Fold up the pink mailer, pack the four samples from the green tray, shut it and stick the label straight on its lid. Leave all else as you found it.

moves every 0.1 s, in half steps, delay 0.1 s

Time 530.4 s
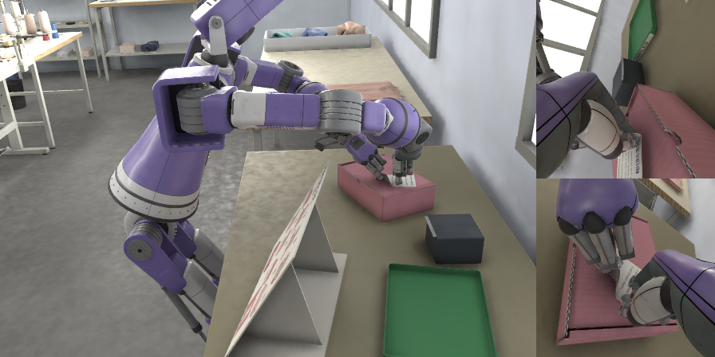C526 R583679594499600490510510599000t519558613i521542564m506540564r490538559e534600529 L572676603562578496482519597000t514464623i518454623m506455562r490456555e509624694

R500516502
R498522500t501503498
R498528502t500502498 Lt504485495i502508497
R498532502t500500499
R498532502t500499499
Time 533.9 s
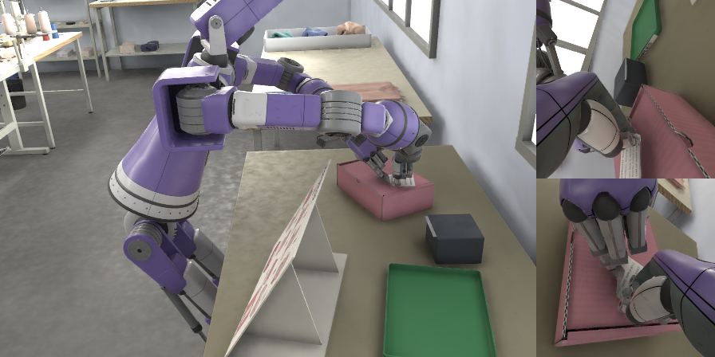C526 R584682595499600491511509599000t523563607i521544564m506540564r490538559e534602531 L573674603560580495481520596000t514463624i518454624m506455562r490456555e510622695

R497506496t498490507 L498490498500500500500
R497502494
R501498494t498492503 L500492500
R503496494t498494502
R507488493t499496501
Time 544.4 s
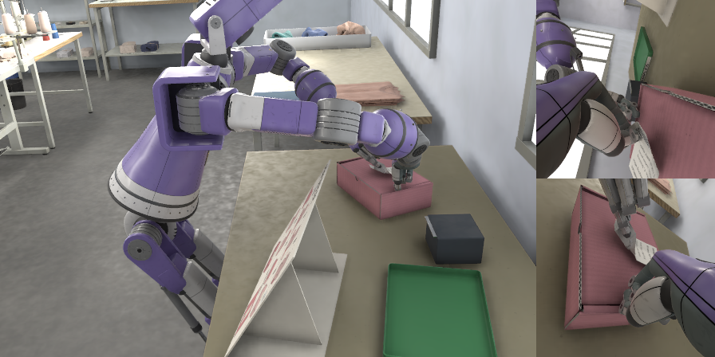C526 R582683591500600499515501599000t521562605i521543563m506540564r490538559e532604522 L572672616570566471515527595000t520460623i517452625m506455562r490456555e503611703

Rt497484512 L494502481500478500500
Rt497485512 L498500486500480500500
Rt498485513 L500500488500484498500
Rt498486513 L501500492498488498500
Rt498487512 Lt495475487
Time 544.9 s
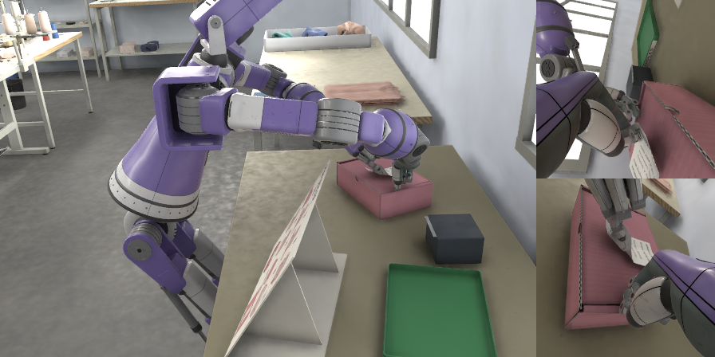C526 R582683590500600498515502599000t521562605i521542563m506540564r490538559e532604522 L570672612574566485496526596000t519460623i517452625m506455562r490456555e495629703

Rt498487512
Rt498486512
hold
Rt498485512 L504502499504500501500
Rt497485512 L504504497508500503500t495474487i507533479
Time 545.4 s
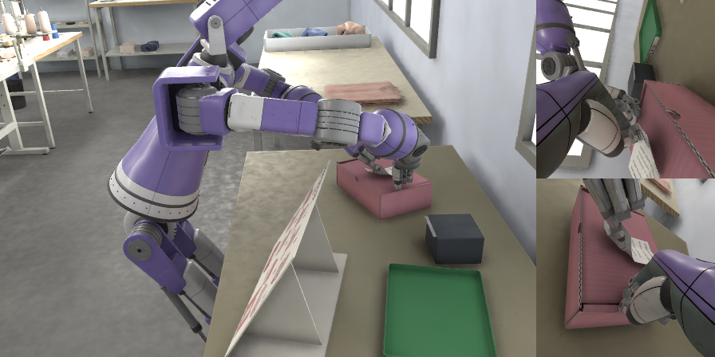C526 R582682590500600499515501599000t522563606i521543563m506540564r490538559e532604522 L570672612574565486494527596000t518460623i517452625m506455562r490456555e494631702

Rt497484512 L505504493513500506500
Rt497484511 L505506491519500509500
Rt497483511 L505506493521500509500t495475488i507532480
L503506492517500508500
Rt497484510 L503504496511500506500
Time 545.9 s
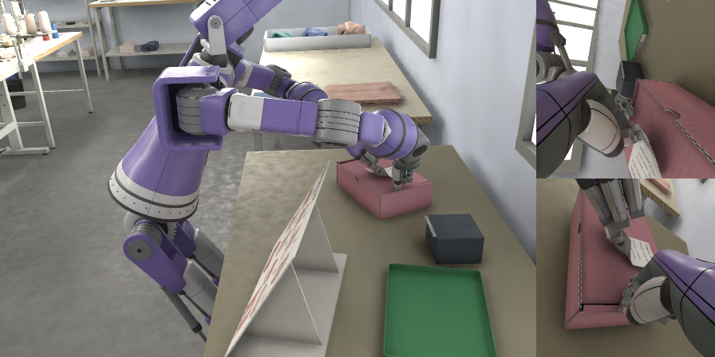C526 R582683590500600499515501599000t522563605i521543563m506540564r490538559e532604522 L571673611571570495493514599000t518460623i517452625m506455562r490456555e500627700

Lt494475488i507533479
hold
Rt497485511 L502502498
Rt497486512
hold
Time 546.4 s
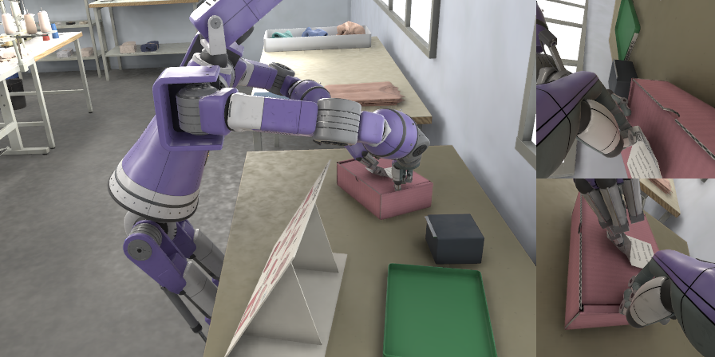C526 R582683590500600498515502599000t521562605i521542563m506540564r490538559e532604522 L571673611570572499493508599000t516461623i517452625m506455562r490456555e502626699

Rt498487513
Rt498488512 L504502497
hold
Rt498487512
Rt498486512
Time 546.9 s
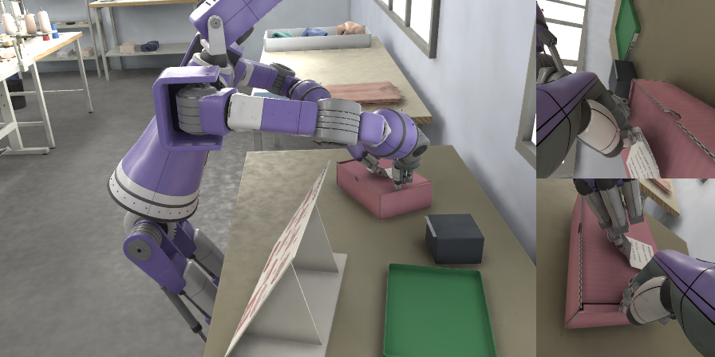C526 R582683590500600499515501599000t522563605i521543563m506540564r490538559e532604522 L571673610569572499493509599000t516461623i517452625m506455562r490456555e503626699

Rt498485512
Rt497484512
Rt497483512 L504502499500496500500i507534478
Rt497483511 L504502497500492500500
L507502495500490502500
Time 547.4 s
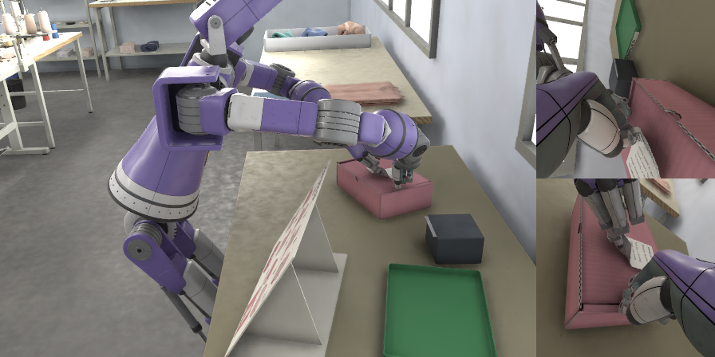C526 R582682590500600499515501599000t522563606i521543564m506540564r490538559e532604522 L571673610570572500491509599000t516461623i517452625m506455562r490456555e503627698

Rt497483510 L507502493500486502500
L507502493500486500500
Rt497484510 L505502495500490498500
Rt497485510 L504502497
Rt497486511
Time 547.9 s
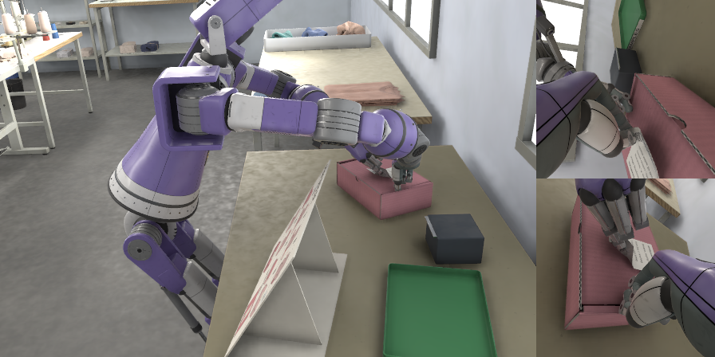C526 R582683590500600498515502599000t521561605i521542563m506540564r490538559e532604522 L572674609569572507481509598000t516461623i517452625m506455562r490456555e503631696

Rt498487512
Rt498489512
Rt499491511
R497520492t499492511
R497514494t499490511
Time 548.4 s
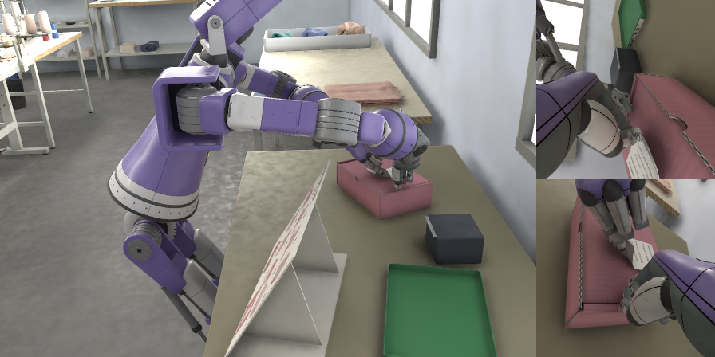C526 R582683590500600499515502599000t522563605i521543563m506540564r490538559e532604522 L572674609569572507481509598000t516461623i517452625m506455562r490456555e503632695

R499502496t499489511
R499492496t498488510
R500484498
R502480502t498494504
R503474508t500500499e503476508
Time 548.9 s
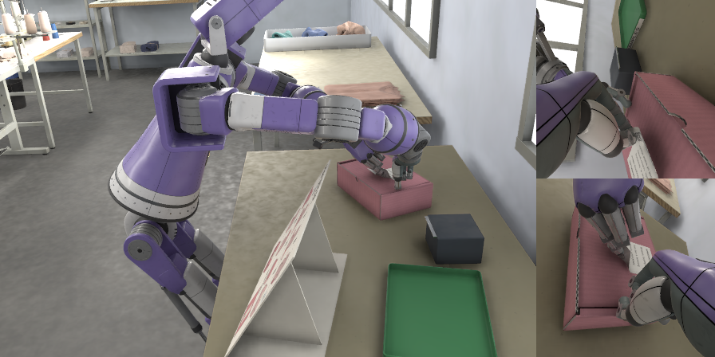C526 R582679590499600497515503599000t520553616i521542564m506540564r490538559e532602521 L573674609569572507481509598000t516461623i517452625m506455562r490456555e503632695

R504474515t498506497
R513480524t497507497
R521486535t496506498
R521494541
R518498545
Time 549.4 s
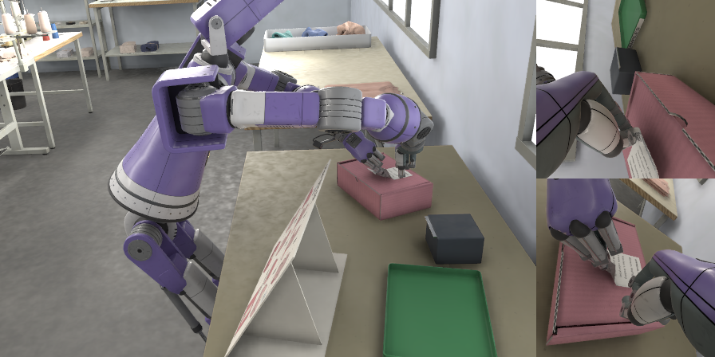C526 R586674596499600497515503599000t517558614i521542564m506540564r490538559e533599527 L573674609569572507481509598000t515461623i517452625m506455562r490456555e503632696

R514502546t499502499
R510508546
R504510543
R499510536
R492510529
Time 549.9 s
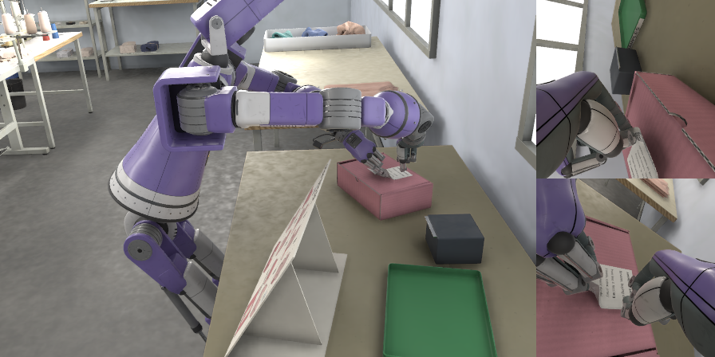C526 R588675608499600497515504599000t516558614i521542564m506540564r490538559e535603539 L573674609569572507481509598000t516461623i517452625m506455562r490456555e503632696

R489510521
R485512518
R485514518
R490510515
R492506511
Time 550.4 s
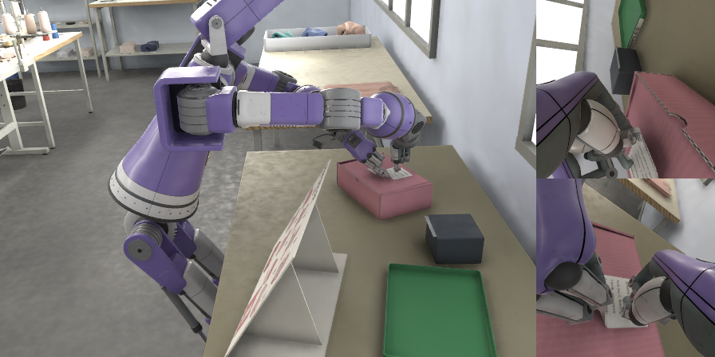C526 R585678613499600497515504599000t516558614i521542564m506540564r490538559e535604542 L573674609569572507481509598000t515461623i517452625m506455562r490456555e503632696

R495504505
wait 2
R500500500
hold
L500500498500496502500
L501500496500492502500
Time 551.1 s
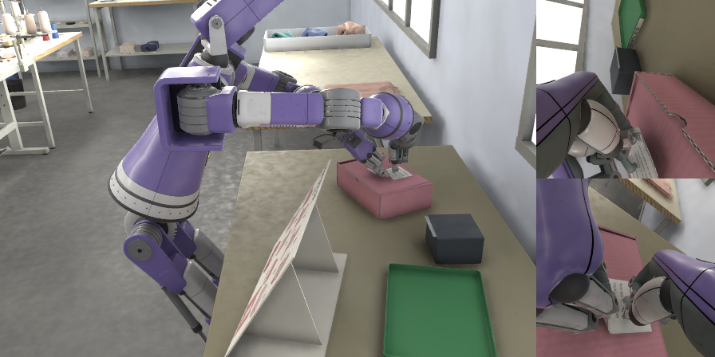C526 R584678614499600497515503599000t516558614i521542564m506540564r490538559e535604543 L573674609569572507481509598000t515461623i517452625m506455562r490456555e503632696

L501500494500492500500
L501500496500492498500
hold
L500500498500498500500
Lt498476489i507534477
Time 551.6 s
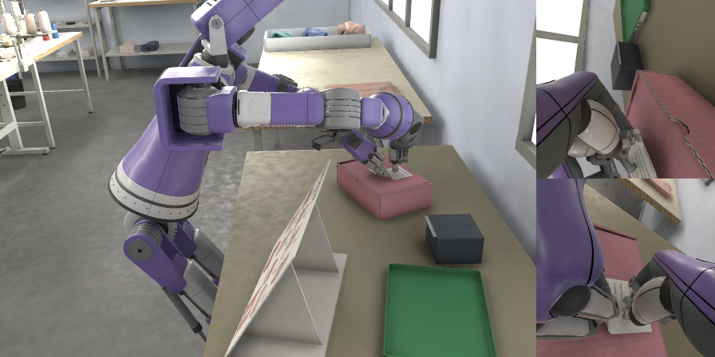C526 R584678614499600497515503599000t516558614i521542564m506540564r490538559e535604543 L573674608569572511475509596000t513461623i517452624m506455562r490456555e504634694

Lt504480492i506527482
Lt510492498i500498502
Lt507504504i497488509
Lt506506505i497487509
Li498493504
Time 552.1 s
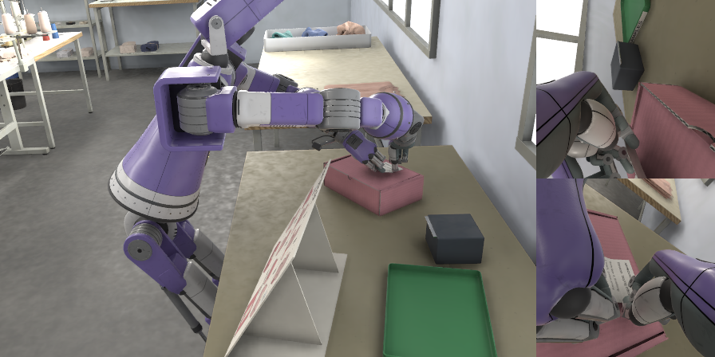C526 R584678614499600497515503599000t516558614i521542564m506540564r490538559e535604543 L573674608568572511474509596000t512440615i521471616m506453562r490456555e504634693

hold
R500498500 Li499497502
R500494500500500502500 Li499494503
R502488500497500504500
R504484503495500505500 L500498500t505506502i499494503m500501500
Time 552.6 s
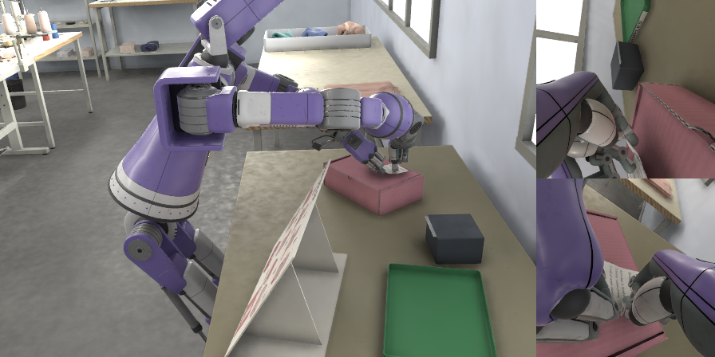C526 R584678614499600497515504599000t516558614i521542564m506540564r490538559e535604543 L573674608568572512474509596000t511445618i520468618m506454563r490456555e504634693

R501482504495500507500 L500496500t506501501i501502499m500501501r500501501
R495484505495500509500 L500492500500498500500t506506503i499493504
R491490509495500509500 L500490500500494500500t506504502i498493503
R486496512495500507500 L496492497502490502500t506499500i500501500m500500501r500500501
R484500514495500507500 L494496497504486503500
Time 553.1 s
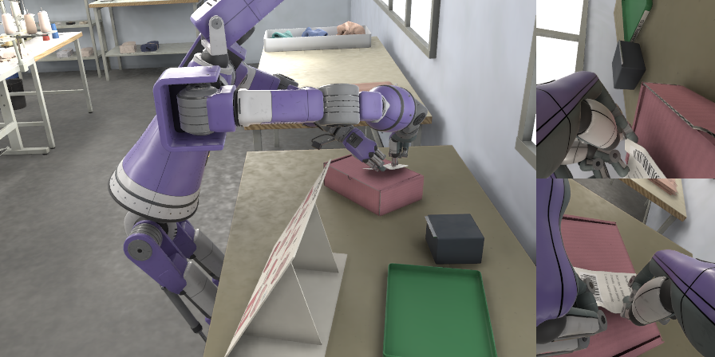C526 R584674616492599492514509599000t516558614i521542564m506540564r490538559e535603547 L573672608568572513473509596000t510448619i520466618m506455563r490457556e504634693

R484502514495500507500 L492498497504484503500
R484502516495500507500 L490502497504484503500t508495499i501504498m500500499r500500499
R482502516495500507500 L492506499504488503500t508492497i501506496
R488500511495500505500 L496506499502494500500t508488495i502510494
R495500505497500504500 Lt509486493i503512492
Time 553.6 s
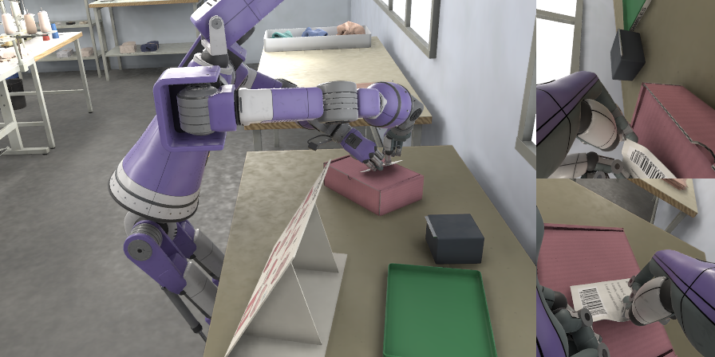C526 R579674619485598488514514598000t516558614i521542564m506540564r490538559e535603552 L571672608564573523461505592000t508449619i520467618m506455563r490457556e506637689

Lt508495498i500499500
Lt508494498i500502499
Lt508490495i502507494m500500498r499499499
R500500500 Lt507498499i501501499r500499498
Lt506509503i499487506m500499497r500499498
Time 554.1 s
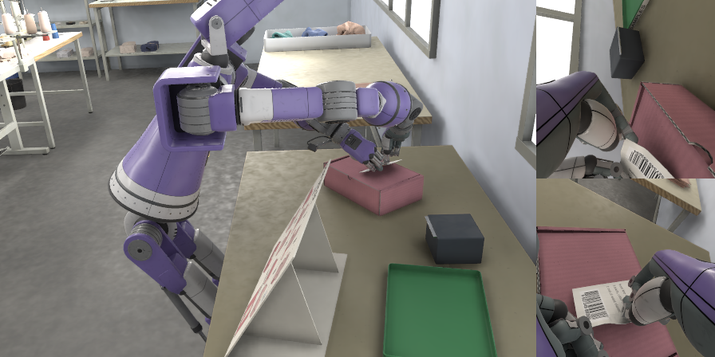C526 R578674620484598487513516598000t516558614i521542564m506540564r490538559e535603554 L571673608564573524460505591000t508447618i520468617m506455563r490457556e506638689

Lt506513505m500500499
Lt505512504i499487507m500501502r500501502
Lt506504502i501496502m500502505r500502504
L500502498t506495498i501503498
L502504498502498502500t507487495i502509494m500500502r500500501
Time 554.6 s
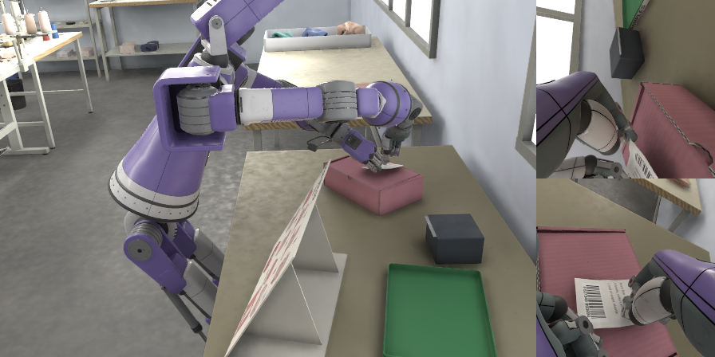C526 R578674620484598487513516598000t516558614i521542564m506540564r490538559e535603554 L571673608564573524460505591000t510452619i520462620m506455563r490457556e506638689

R500502500 L504508497504498503500t508485493i503511493m500499499
R498504502 L505510495506498503500t508482491i503512492r500499499
R496506503500500502500e500512500 L505510495506498503500t508482491i503513491m500500498r500499499
R496506503e500514500 L505508495504498503500t508484492r500499499
R496506503498500502500e496512499 L505510495504498503500t507492498i502505497m500499497r500499498
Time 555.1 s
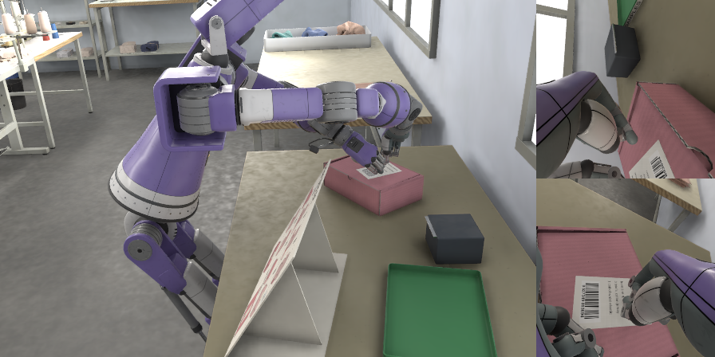C526 R578675620483598487513516598000t516558614i521542564m506540564r490538559e535604554 L572675607562573528458501591000t509448618i520466618m506455564r490457557e508639686

R496506503e498510502 L504510497506498503500t506500502i501497501m500499497r500499498
R494508503e500512500 L504510497505498505500t505507506i500489504r500499498
R496508503e500510500 L503508496503498504500t504510506i500487504m500501500r499500500
R496506503500500502500e498508502 L503506496504498503500m500501503r500501502
Re498508500 L502506498t503508503m500501505r500502504
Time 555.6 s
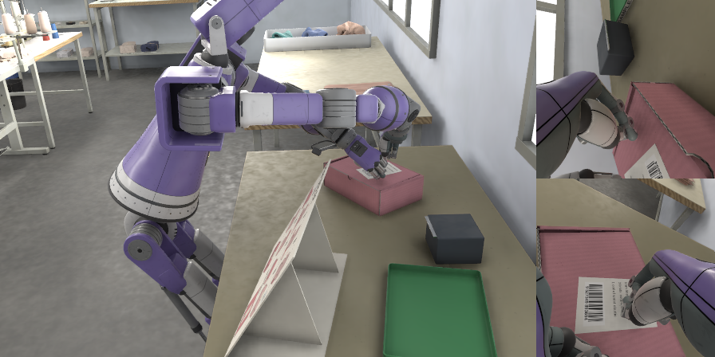C526 R577676621483597486513517598000t516558614i521542564m506540564r490538559e534607554 L572677606559574532457496590000t510450622i520459620m506454561r490456554e510639683

Li500494503m500501505r500502504
Lt504507502i501494503m500501504r500501503
R500500500 Lm500501503r500501502
Lt503508503
hold
Li501494502m500500501
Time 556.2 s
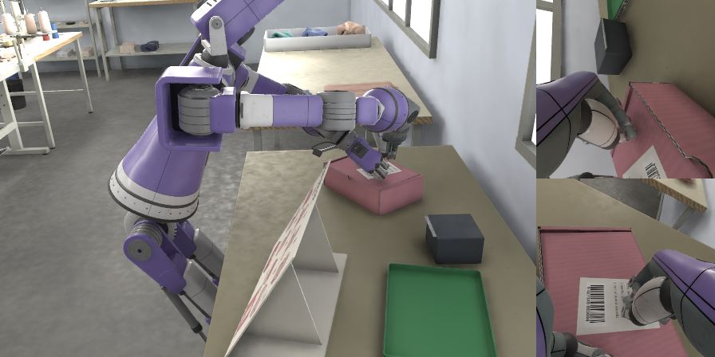C526 R576677621482597485513517598000t516558614i521542564m506540564r490538559e534608554 L573678606559574533456495590000t509454623i520457621m506456567r490459560e511640682

L498500502i501495502
Lt502505501
Lr500500501
L498500500t502502500
hold
L500500500t503488495i500512494
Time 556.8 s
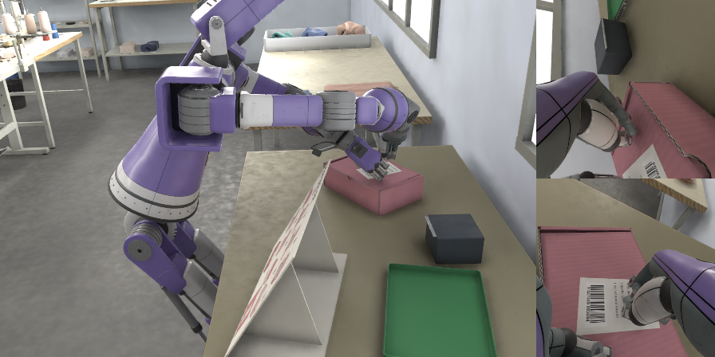C526 R576677621482597485513517598000t516558614i521542564m506540564r490538559e534608554 L572678606559574533456495590000t509459624i521453622m506456568r490459560e511640683

R504500499500500498500 L502502500t505476489i505521489m500500499r500500499
R509498495503500494500 L502504500t505476488i507521488m500500497r500499497
R517498490508500489500 L500506498t505487495i505511495
R524498485510500485500 L500508498t503503503i503493503m500500497r500499497
R528500484510502485500 L500508498t502512506i502485506m500500497r500499498
